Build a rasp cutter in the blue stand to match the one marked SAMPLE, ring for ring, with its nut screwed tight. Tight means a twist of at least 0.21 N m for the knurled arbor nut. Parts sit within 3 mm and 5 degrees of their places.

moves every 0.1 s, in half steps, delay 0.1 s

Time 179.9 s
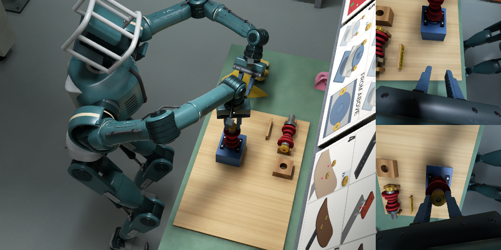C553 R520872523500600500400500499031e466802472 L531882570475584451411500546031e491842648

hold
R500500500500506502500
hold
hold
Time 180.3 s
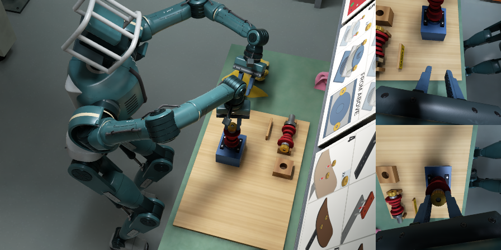C553 R520872523500600500400500508031e466801472 L531882570475584451411500546031e491842648

hold
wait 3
R500502500500528500500
R500502500500552500500
R500500498500556500500
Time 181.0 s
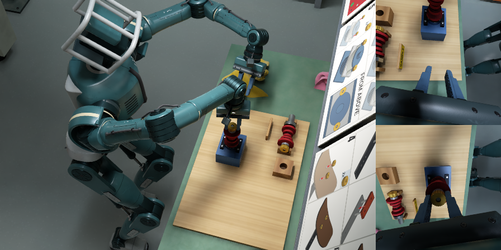C553 R520872523500600500402500520031e466800473 L531882570475584451411500546031e491842648

R500500498500548502500
R500500498500530502500
hold
hold
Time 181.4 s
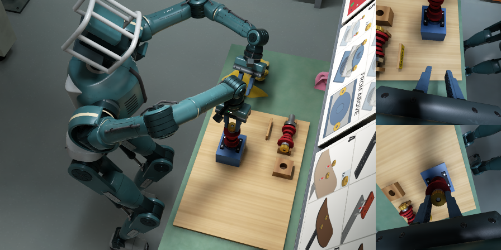C553 R520872523500600500411500545031e465799474 L531882570475584451411500546031e491842648

R500500500500504500516
hold
R500500500
hold
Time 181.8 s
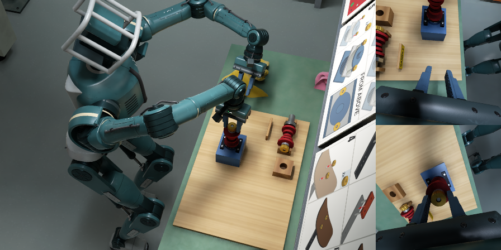C553 R520872523500600500411500546043e465799474 L531882569475584451411500546031e491842648

R500498500500500502506
R500482500
R498462498500500500511
R489444479
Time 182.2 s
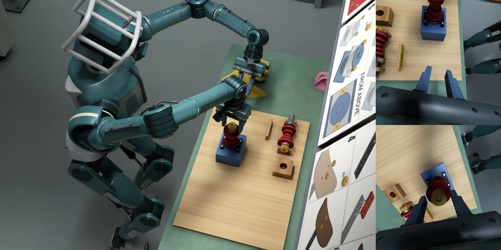C553 R520871523499600500411499547053e465798474 L531882569475584451411500546031e491842648

R479438453500500500507
R468452430
R459474418
R466488430
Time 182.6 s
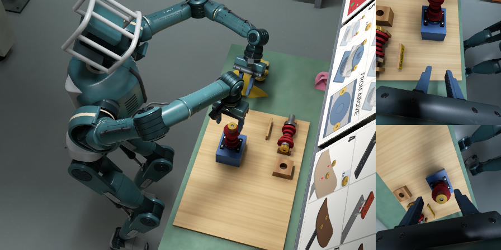C553 R516860514500600500412500547069e458794467 L531882570475584451411500546031e491842648

R477492451e468494468
R489496477
hold
hold
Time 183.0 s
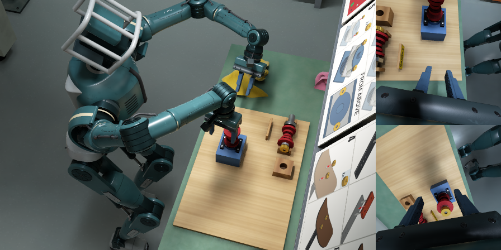C553 R510858503500600500411500546069e450793459 L531882570475584451411500546031e491842648

hold
hold
hold
hold
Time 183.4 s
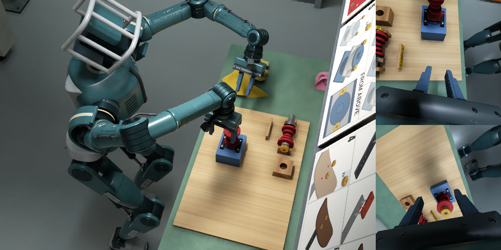C553 R510858503500600500411500547069e450793459 L531882570475584451411500546031e491842648

hold
hold
hold
hold
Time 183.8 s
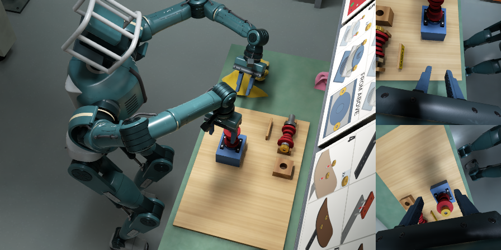C553 R510858503500600500411500547069e450793459 L531882570475584451411500546031e491842648

done
